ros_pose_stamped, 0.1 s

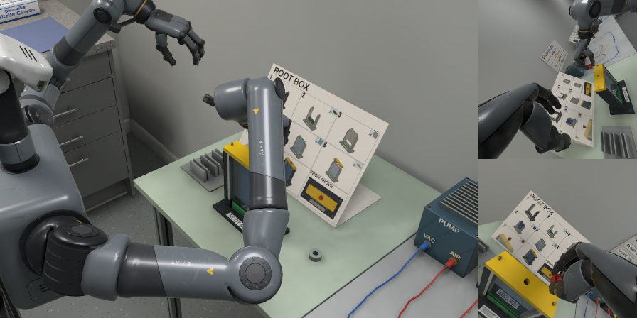R 566 -33 251, 7 2 -100, 96 26 8, 13, tips 16 33 123, 25 62 124, 6 64 124, -14 43 56. L 492 270 364, 29 -3 -96, -71 66 -23, 50, tips 17 -13 123, 27 -80 125, 6 -80 125, -13 -40 67. Base. Camera 58 -847 943, 37 71 -60, 88 -47 0
right_pose: {position: {x: 0.5660, y: -0.0330, z: 0.2509}, orientation: {x: 0.607, y: 0.794, z: 0.031, w: 0.022}}
right_gripper: {position: 0.0131}
right_thumb: {thumb_x: 0.0164, thumb_y: 0.0332, thumb_z: 0.1233}
right_index: {index_x: 0.0248, index_y: 0.0615, index_z: 0.1243}
right_middle: {middle_x: 0.0056, middle_y: 0.0640, middle_z: 0.1243}
right_ring: {ring_x: -0.0136, ring_y: 0.0433, ring_z: 0.0559}
left_pose: {position: {x: 0.4916, y: 0.2703, z: 0.3639}, orientation: {x: -0.404, y: 0.903, z: -0.071, w: 0.128}}
left_gripper: {position: 0.0504}
left_thumb: {thumb_x: 0.0170, thumb_y: -0.0133, thumb_z: 0.1233}
left_index: {index_x: 0.0266, index_y: -0.0801, index_z: 0.1245}
left_middle: {middle_x: 0.0056, middle_y: -0.0801, middle_z: 0.1249}
left_ring: {ring_x: -0.0131, ring_y: -0.0403, ring_z: 0.0666}
base: {forward: 0.0000, left: 0.0000, turn_left: 0.000}

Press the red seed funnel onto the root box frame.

right_pose: {position: {x: 0.5458, y: -0.0023, z: 0.2447}, orientation: {x: 0.607, y: 0.795, z: 0.011, w: 0.012}}
right_gripper: {position: 0.0000}
right_thumb: {thumb_x: 0.0180, thumb_y: 0.0482, thumb_z: 0.1186}
right_index: {index_x: 0.0239, index_y: 0.0547, index_z: 0.1220}
right_middle: {middle_x: 0.0056, middle_y: 0.0559, middle_z: 0.1214}
right_ring: {ring_x: -0.0134, ring_y: 0.0434, ring_z: 0.0559}
left_pose: {position: {x: 0.4916, y: 0.2699, z: 0.3641}, orientation: {x: -0.404, y: 0.903, z: -0.072, w: 0.128}}
left_thumb: {thumb_x: 0.0170, thumb_y: -0.0135, thumb_z: 0.1233}
left_index: {index_x: 0.0263, index_y: -0.0801, index_z: 0.1245}
left_middle: {middle_x: 0.0056, middle_y: -0.0800, middle_z: 0.1249}
left_ring: {ring_x: -0.0131, ring_y: -0.0403, ring_z: 0.0667}
